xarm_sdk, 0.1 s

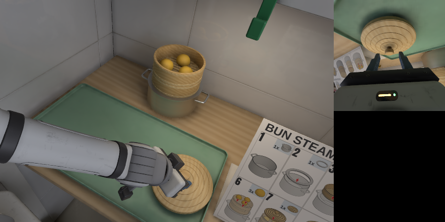R 449 -233 884, 59 -21 -78, 33 94 0, 54. Camera 145 -322 1432, 62 33 -72, 58 -80 13
arm.set_servo_cartesian([448.7, -233.3, 883.6, 179.9, 38.6, 160.5])
arm.set_gripper_position(417)

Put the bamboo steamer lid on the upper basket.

arm.set_servo_cartesian([464.9, -239.0, 862.3, 179.9, 38.7, 160.5])
